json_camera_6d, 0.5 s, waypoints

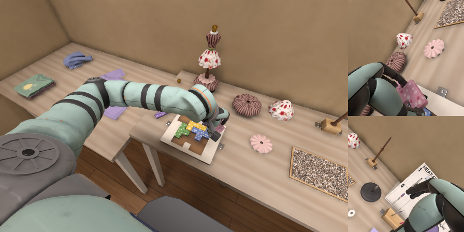R 647 155 180, 4 62 79, 48 -70 53, 81, tips 13 -10 103, 18 89 104, 3 89 105. L 146 41 541, 4 62 78, -81 48 -34, 31, tips 14 -9 105, 13 -68 106, 5 -38 52. Base. Head 29 48. Camera 567, -4 -62 -79
{"right": {"position": [0.647, 0.155, 0.180], "rotation": [-0.875, -0.360, 0.323, 0.482, -0.700, 0.527], "gripper": 0.081, "thumb": [0.013, -0.010, 0.103], "index": [0.018, 0.089, 0.104], "middle": [0.003, 0.089, 0.105]}, "left": {"position": [0.146, 0.041, 0.541], "rotation": [0.585, 0.623, -0.519, -0.810, 0.477, -0.340], "gripper": 0.031, "thumb": [0.014, -0.009, 0.105], "index": [0.013, -0.068, 0.106], "middle": [0.005, -0.038, 0.052]}, "base": [0.000, 0.000, 0.000], "head": [0.506, 0.838]}

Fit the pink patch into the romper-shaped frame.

{"right": {"position": [0.647, 0.155, 0.180], "rotation": [-0.875, -0.362, 0.321, 0.482, -0.700, 0.527], "gripper": 0.081, "thumb": [0.013, -0.010, 0.103], "index": [0.018, 0.089, 0.104], "middle": [0.003, 0.089, 0.105]}, "left": {"position": [0.147, 0.041, 0.540], "rotation": [0.585, 0.624, -0.517, -0.810, 0.477, -0.341], "gripper": 0.016, "thumb": [0.015, -0.021, 0.104], "index": [0.014, -0.056, 0.105], "middle": [0.005, -0.038, 0.052]}, "base": [0.013, 0.078, 0.000], "head": [0.506, 0.837]}
